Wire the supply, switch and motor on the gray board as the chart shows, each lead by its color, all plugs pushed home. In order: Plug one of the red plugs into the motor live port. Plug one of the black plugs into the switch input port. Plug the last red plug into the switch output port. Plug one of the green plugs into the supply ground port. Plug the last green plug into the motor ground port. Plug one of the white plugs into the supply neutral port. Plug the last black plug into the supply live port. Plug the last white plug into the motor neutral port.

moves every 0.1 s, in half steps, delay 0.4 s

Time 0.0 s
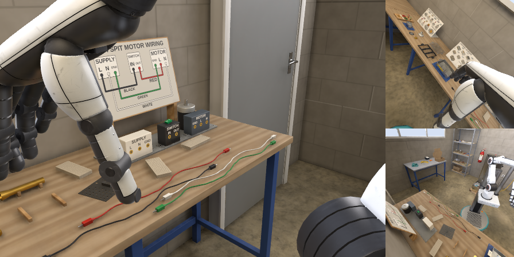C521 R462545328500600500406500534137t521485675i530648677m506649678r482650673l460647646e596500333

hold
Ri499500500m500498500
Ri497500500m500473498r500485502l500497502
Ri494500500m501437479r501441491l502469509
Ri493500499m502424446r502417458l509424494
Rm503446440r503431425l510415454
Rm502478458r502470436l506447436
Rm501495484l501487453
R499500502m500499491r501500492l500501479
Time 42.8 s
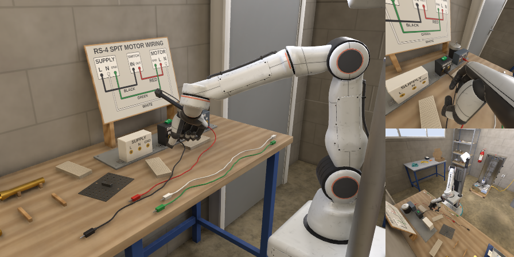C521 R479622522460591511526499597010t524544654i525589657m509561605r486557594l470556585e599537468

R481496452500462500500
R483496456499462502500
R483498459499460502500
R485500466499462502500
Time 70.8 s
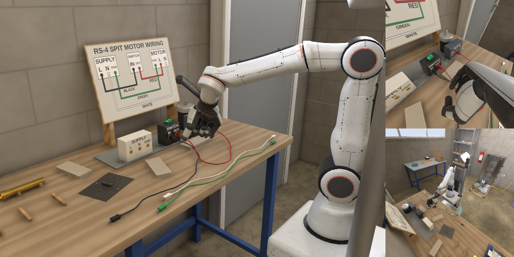C521 R492622530454589494531522592010t524544654i525589657m509561605r486557594l470555585e610537466

R492498437504464501500
R490496435506464502500
R490498438504462501500
R492498442503462503500
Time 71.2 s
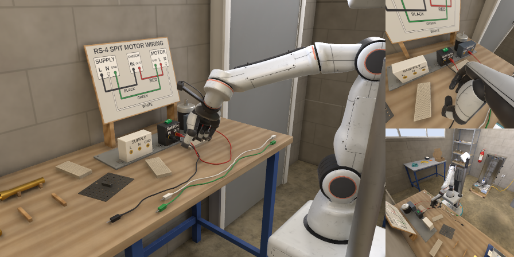C521 R490622515458590487505517598010t524544654i525589657m509561605r486557594l470555585e617537464

R494500449505464504500
R494500452505464504500
R494504452505464504500
R492506448505466504500
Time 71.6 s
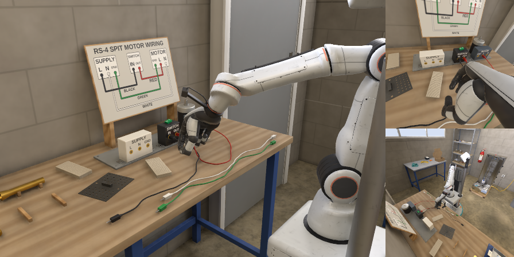C521 R488622501462590480477512597010t524544654i525589657m509561605r486557594l470555585e623538463

R491512428502468504500
R487520409502468504500
R487528403502468504500
R488532407502468504500
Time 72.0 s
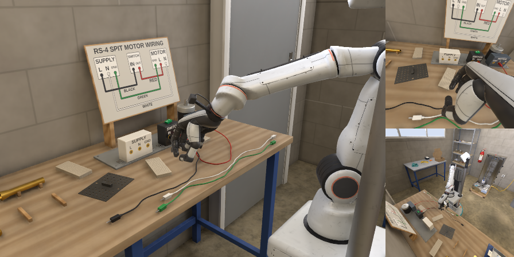C521 R486622489467591475452507587010t524544654i525589657m509561605r486557594l470555585e627539463

R491528425500472506500
R494522447499478504500
R497512473499488502500
hold
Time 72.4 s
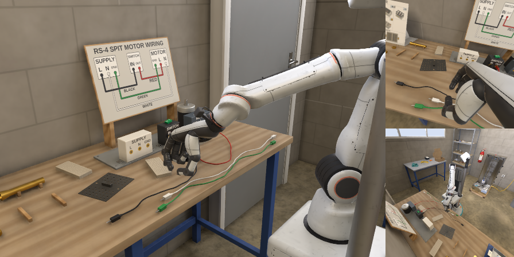C521 R484626471472591470432503573010t524544654i525589657m509561605r486557594l470555585e627539466

hold
hold
hold
hold
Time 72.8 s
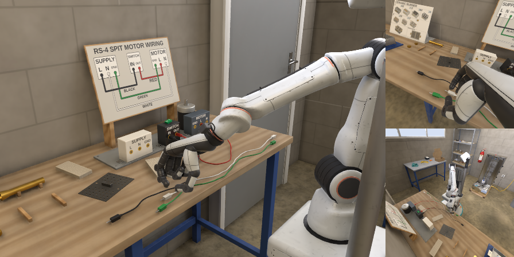C521 R482631459475591468421500562010t524544654i525589657m509561605r486557594l470555585e624538467

hold
hold
R489512488500498500500t500501500i500499500
R478526473t500503500i500497499m500500498r500500498l501500498
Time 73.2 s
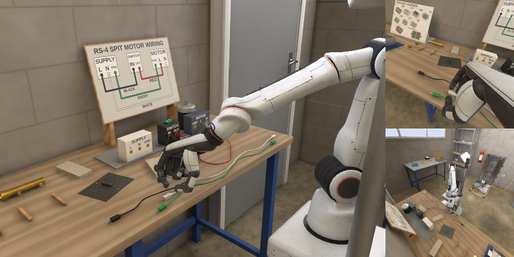C521 R482631459475591467421500561010t524544654i525589657m509561605r486557594l470555585e624538467

R474534466500498500500t500501500i500499500m500501500r500499500l501500500
R477530469499498502500t500503499i500497499m500500499r500500499l500500499
R484526478499498502500t500499500i500499500m500500501r500500501l500500501
R494522489t500502499i500497499m500500499r500500499l500501499
R498520496t500503501i500496501m499500501r500500501l500500501
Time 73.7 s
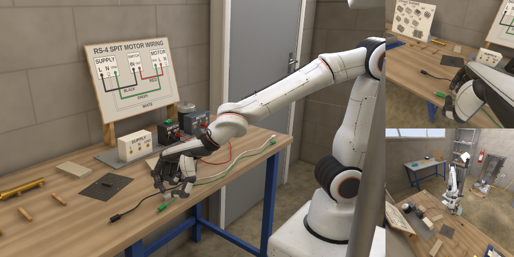C521 R479635455475591467421501561008t524546654i525588656m509561604r486557593l470555584e620538467

R501518498t500504501
R502510501t500503501i500496501
Rt500503500i501495500m500501501l501500500
Rt500503500i501495500
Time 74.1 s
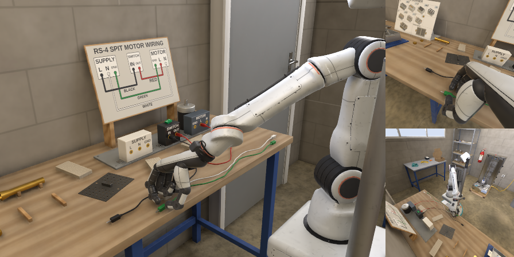C521 R476641451475591466420501560006t524547653i525586656m509561604r486557593l470556584e612537467

Rt500499500i500499500
Rt500503498i500497497m500500499r500500499l500500499
Rt501507497i501493496m500500495r500500496l501500496
Rt501510496i502490495r500500496
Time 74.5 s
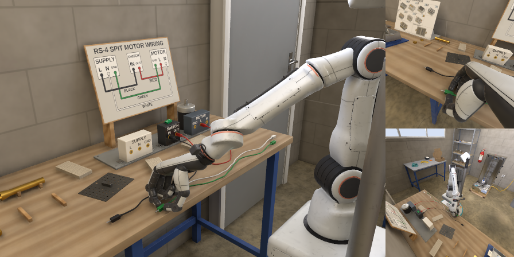C521 R475642450475591467420500560000t524550655i526581657m509561605r486557594l470555585e611537467

Rm500500495r500500496l501501496
Rt501510496i502490495m500500496r500500496l501501496
Rm500500496r500501496
Rm500500496r500501496l500501497
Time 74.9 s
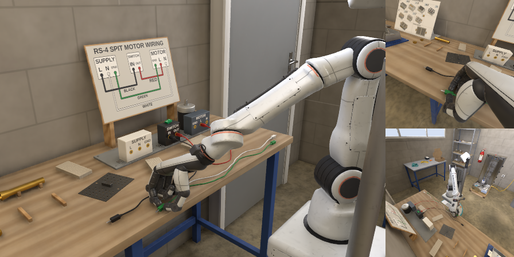C521 R475642451475591467420500560000t525551654i526580656m509562602r486557591l470555582e611537467

Rm500500496r500501496l500501497
Rm500500496r500501496l500501497
Rm500500496r500501496l500501497
hold
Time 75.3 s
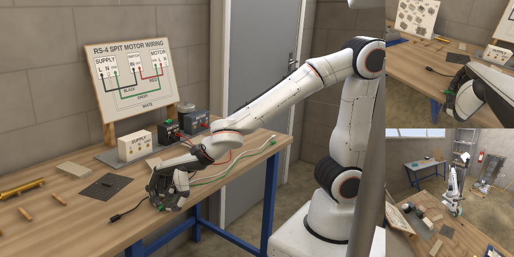C521 R476643450475591466420500560000t525552654i527580656m509562597r486557586l470557578e611537467

Rm500501497r499502498l500501498
hold
R502498501
R502484504m500501500r500502499
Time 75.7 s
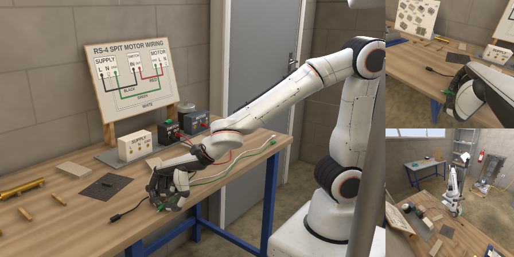C521 R476643450475591466420500560000t525552654i527580656m509562591r486558581l469558574e611537467

R499472510500506500500
R495470517500518500500t501508497i501491496m500501500
R494476522500528500500i501492496
R492476530500534500500i501491496
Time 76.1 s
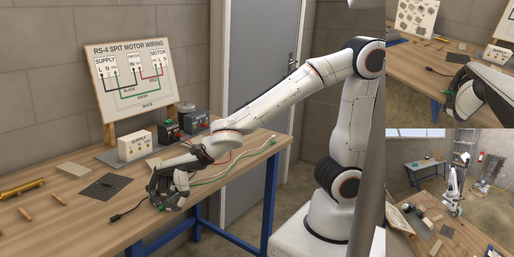C521 R476642450475591466420501560000t525552654i527580656m509563589r486560580l469559572e611537467

R491474535500536500500t502510496i502490495
R489474533500538500500
R489474533502538501500
R488474535503538500500
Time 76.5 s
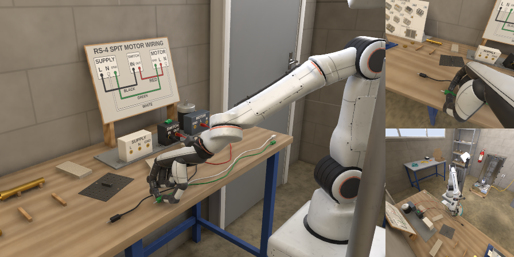C521 R474637454470591470430501571000t524552654i526580656m509564589r486561579l469559572e613537467

R488476535501538498500
R488476535500538500500
R490478536500538500500
R491480537501538498500
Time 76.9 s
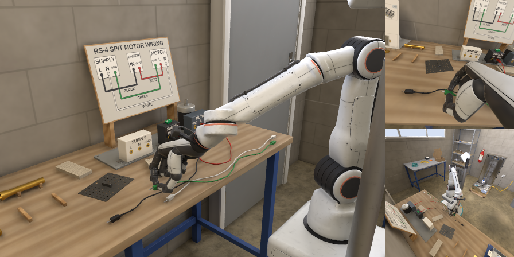C521 R472631462463590479452501588000t525552654i527580657m509564589r486561579l469559572e610537467

R494482537501538498500
R495484539503538500500
R496486541502538501500
R496488547500538500500
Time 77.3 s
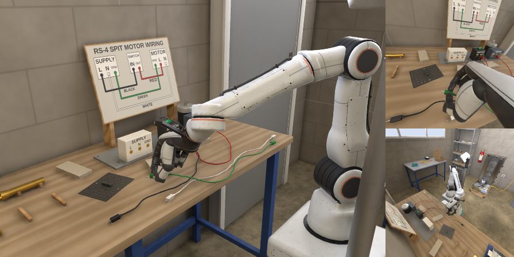C521 R469626470459591490479501598000t525552654i527580657m509564589r486561579l469559572e604537466

R498490554501538498500
R498492565501538498500
R501496575500538500500
R505500582500538500500
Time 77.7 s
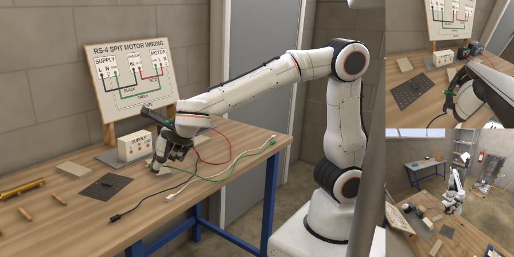C521 R467623479457590502506501600000t525552654i527580657m509564589r486561579l469559572e596538464

R511504584503538500500
R511508584503538500500
R511512582501538498500
R507514570501538498500
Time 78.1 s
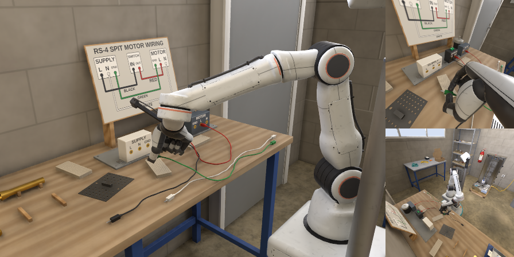C521 R467622495460591513534501594000t525552654i527580657m509564589r486561579l469559572e587540464

R501516562502534501500
R487524569502522501500
R478534574501510498500
R474536560
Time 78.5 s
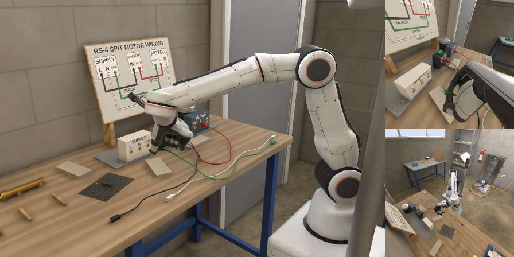C521 R470624513466591524559501581000t525552654i527580657m509564589r486561579l469559572e577542466

R476528540
R487514518
hold
R501496498
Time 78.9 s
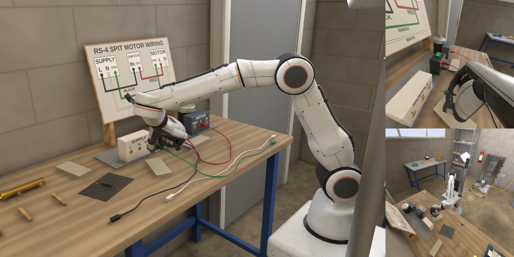C521 R466630528471591529570500571000t525552654i527580657m509564589r486561579l469559572e566548471

Rt502506498i500493497l500501500
Rt502503499i500496498
hold
Rt501504498
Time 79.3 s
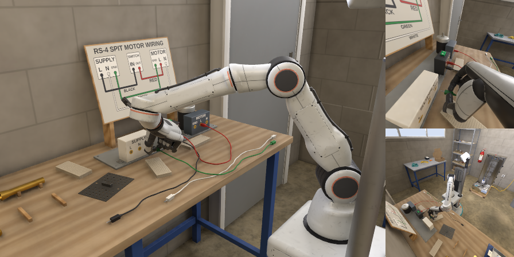C521 R463633531471591529570500571000t525552654i527580657m509564589r486561579l469559572e561550473

hold
R504498498
R504496498
hold
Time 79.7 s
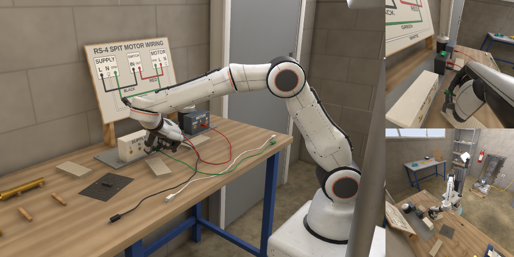C521 R463633531470591529570500571000t526551654i526580657m509564589r486561579l468560572e562550473

hold
hold
hold
hold
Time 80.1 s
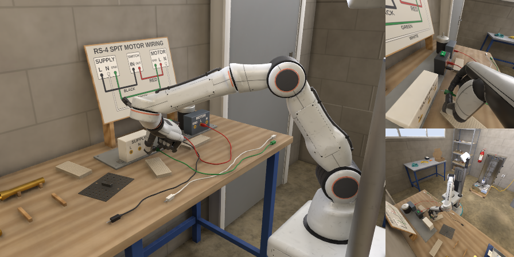C521 R464633531470591529570500571000t526551654i526580657m509564589r486561579l468560572e562550473

hold
R497498503
R492498506
R491498511
R491498511
R492498509
R492496509
R495496509
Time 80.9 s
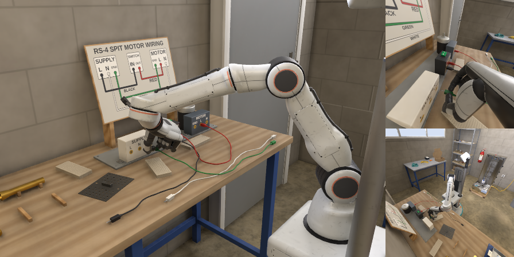C521 R462633532470591529570500571000t526551654i526580657m509564589r486561579l468560572e561551473

R496498507
hold
R499498502
Rt500505498i501495497
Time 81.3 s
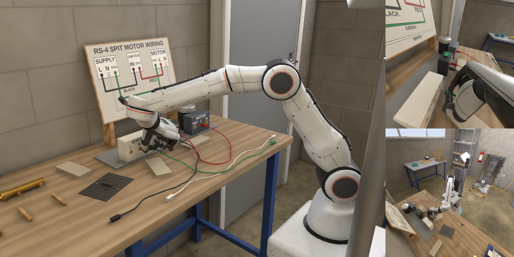C521 R460633534470591529570500571000t526551654i526580657m509564589r486561579l468560572e559552474

Rt500506498i501494497
Rt501507497i502493496
Rt502510496i502490495
R498496506t502512495i502488494
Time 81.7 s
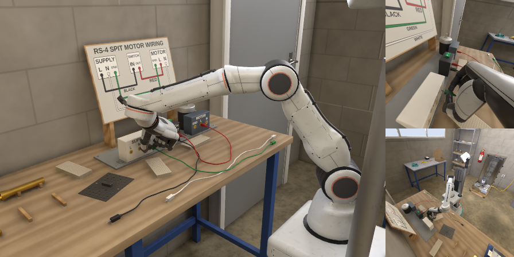C521 R459633535470591529570500571000t525551654i526580657m509564589r486561579l468560572e558553474

R495496509
R492496509
R492496506
R493496508
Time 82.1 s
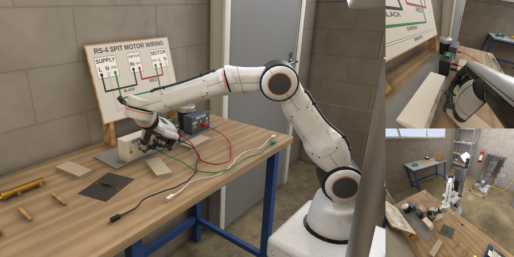C521 R459633535470591529570500571000t525552654i526580656m509564589r486561579l468560572e558553474

R495500509
R492500509
R489500509
R489500509
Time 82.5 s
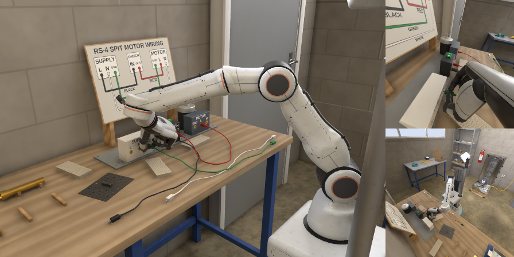C521 R458632536471591529570500571000t524552654i526580656m509564589r486561579l468560572e557554475

R491498508
R492498506
R495498506
hold
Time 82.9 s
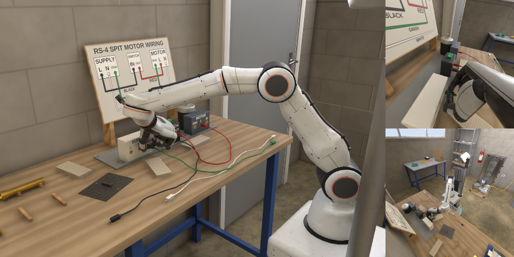C521 R457632536470591530570500571000t523552654i526580657m509564589r486561579l468560572e556554475

Rt503509496i502490495
R497498503t501503499i500496499
R502498501t500499500i500501500
R503498500t500498500
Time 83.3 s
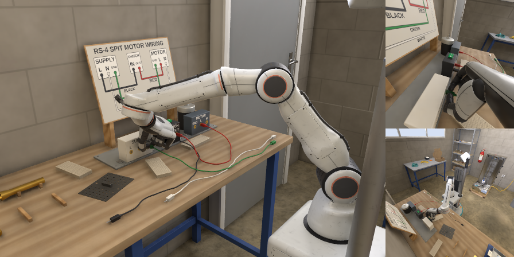C521 R456633537470591530570500571000t523552654i526580657m509564589r486561579l468560572e555555475

R507498495t500498500i500502500
R519498485t501498500i500502500
R530498475t500496500i499504500
R523498483t500497500i499504499m500499502r500499501l500499501
R510498495t501498500m500499508r500497504l501498505
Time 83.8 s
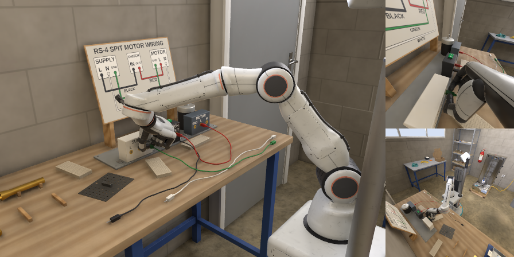C521 R457632537470591530570500571001t522551654i526582657m509564589r486561579l468560572e556555475

Rt501499501i500501500m500499508r500495506l501497507
Rm500500509r500498509l501499504
Rm500499507r500499506l501497505
Rt501500500m500498506r500499504l501498504
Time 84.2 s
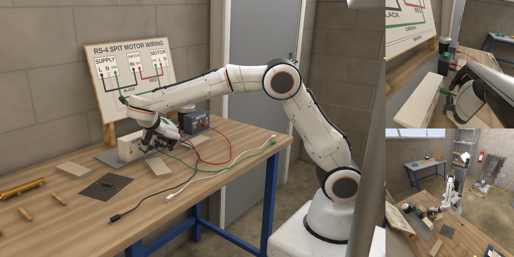C521 R460632533470591530570500572006t523547654i525586657m509564590r486561580l468560572e559552474

R506494500t501498500i500502500m500499504r500500503l501498504
R515474489m500500503r500500503l501500503
R528454477m500501502
R556450467r500500502l500501502
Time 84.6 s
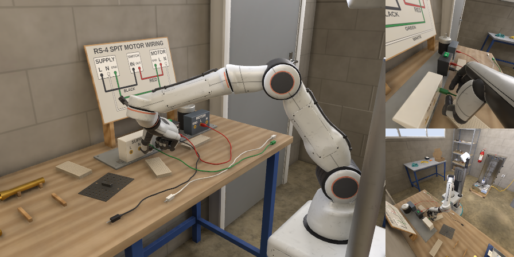C521 R461633533470591529570500571007t524546655i525587657m509562601r486557589l469556579e559552474

R579462465498504499500
R584476478500518500500
R582490495500532500500
R590498507498540499500
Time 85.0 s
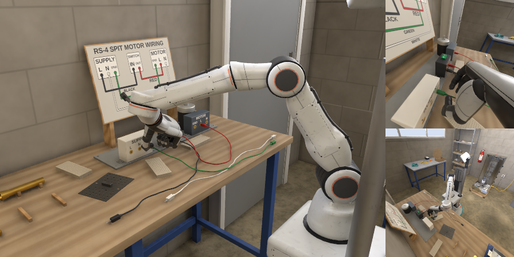C521 R463628531470591530570500571010t525545655i525589657m509561605r486557592l470555584e563549472

R601498512498542499500
R607496514500540497500
R607496512500540497500
R609498513500542497500
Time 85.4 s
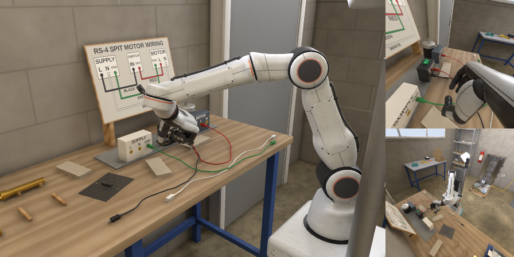C521 R480622526473590533578501563010t525544655i525589657m509562605r486557594l470556585e575543470

R609498513500542497500
R607498514500542497500
R604498515498540496500
R596500518498540496500
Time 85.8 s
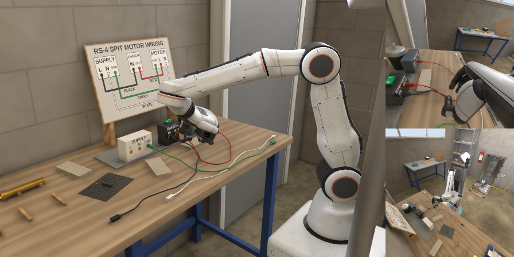C521 R503622529483590539593501538010t525544655i525589657m509562605r486557594l470556585e584540471

R588504521500542497500
R587508529500542497500
R589512535500542497500
R589514541500542497500
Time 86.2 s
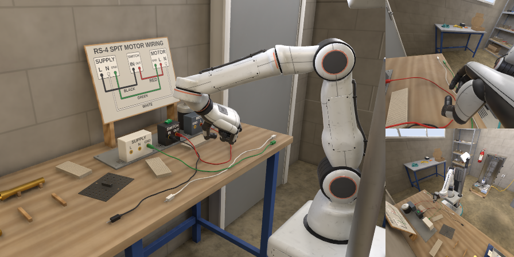C521 R526621532495591542600501510010t525544655i525589657m509562605r486557594l470556585e593538471

R582518546500540497500
R575520548500540497500
R570522551500540497500
R569522552500540497500
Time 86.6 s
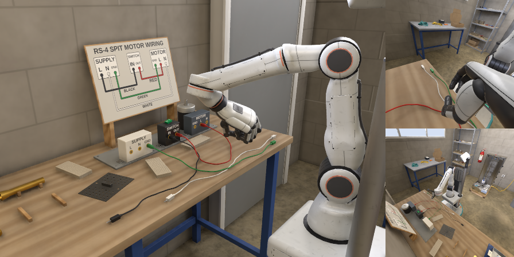C521 R545623537507591541598501480010t525544655i525589657m509562605r486557594l470556585e597538471

R565522550501538498500
R553518539501530498500
R540512530501522498500
R521506516500512500500
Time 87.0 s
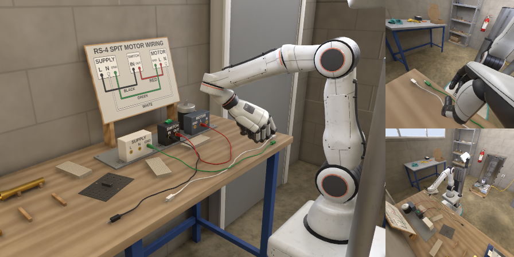C521 R562627547520591536588500452010t525544655i525589657m509562605r486557594l470556585e596538476

hold
R501498498
hold
hold
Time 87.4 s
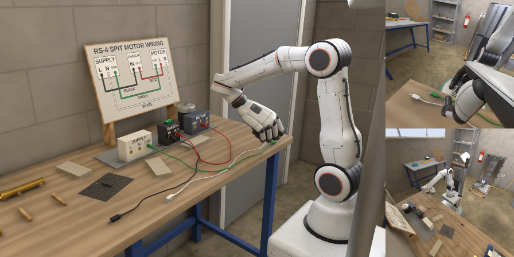C521 R574631555528591530574500433010t525544655i525589657m509562605r486557594l470556585e593540483

hold
hold
hold
R500500500
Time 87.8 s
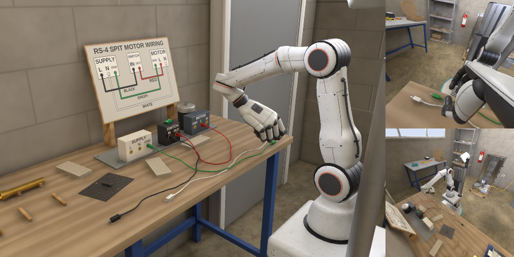C521 R575631556528591530573500432010t525544655i525589657m509562605r486557594l470556585e593540483

hold
R500500500
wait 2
R512512513t500502499i500498499
R522524527t500504498i500496498m500500498r500501498l501500498
R526532534t500501500i500499500m499500500r500501500l501500500
R525530530501498498500t500503499i500497499m500500498r500500498l500500498
R517526520t500505499i501495498m500500495r500500496l500500496
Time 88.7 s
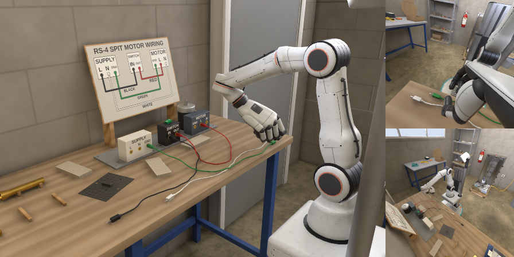C521 R575631556528591530573500432010t525544655i525589657m509562605r486557594l470556585e593540483

R509520511502498501500t500500501i500499501m500500501r500500501l500500501
R505518504t500502502i500497502
R503518500t500502502i500497502
R501512498t500504500i501495500
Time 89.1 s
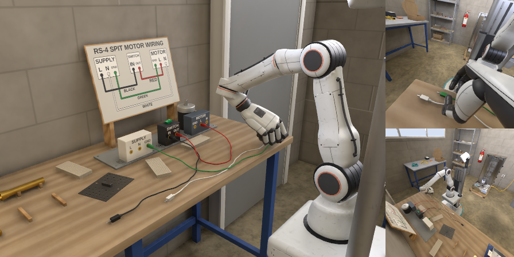C521 R580638563529591530573499432007t525547654i525587656m509561604r486557593l470556584e592541488

Rt499504500i500495500
Rt499501499i500498499
Rt500505497i501494497m500501497r500500497l500500497
Rt501510496i502490495m500500495r500500496l501500496
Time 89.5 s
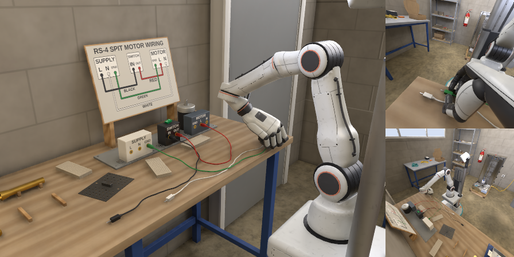C521 R581642564528591531574500432001t525550655i526583657m509561605r486557594l470556585e591542489

R501502498t501511496i502490495r500500496l501501496
Rm500500495r500500496l501501496
Rt500510496m500500496r500500496l501501496
Ri501490495m500500496r500501496
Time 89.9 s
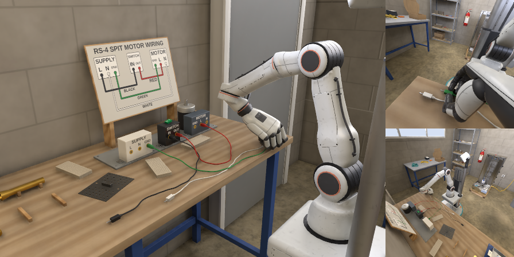C521 R581642564528591531574500433000t525551654i526581656m509562604r486557593l470556584e591542489

Rm500500496r500501496l500501497
hold
Rm500500496r499501496l500501497
R501498498m500501496r499501496l500501497
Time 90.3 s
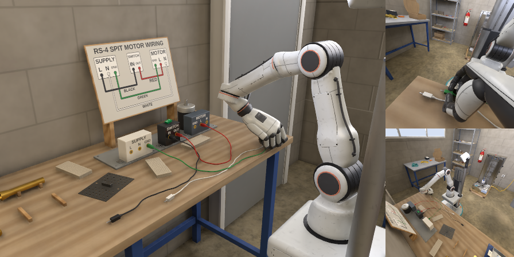C521 R581643564528591531574500433000t525552654i527580656m509562598r486557587l470557579e591542489

R498486499
R493472502498496499500m500502498r500502498l500501498
R488470505497486497500t500507497i501493496m500501498l500501499
R482476508497474495500t500506498i501494497
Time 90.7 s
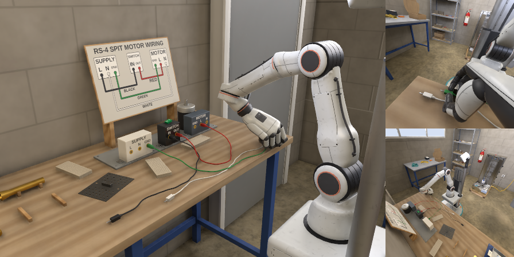C521 R581642564528591531574500433000t525552654i526580656m509562593r486558583l470558575e591542489

R475476510498466493500t501507497i502493496r499501499
R470474513498464493500t501508497i501492496
R468474512498464493500t501509496i501491495
R468476512498464493500t502510496i502490495
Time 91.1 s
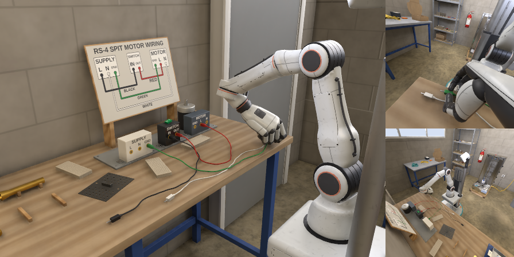C521 R579638565527591531577499436000t525552654i526580656m509564589r486560580l469559572e591541488

R468474512498464493500t501510496
R470474513498464493500
R471474512500464494500
R471478512501464493500
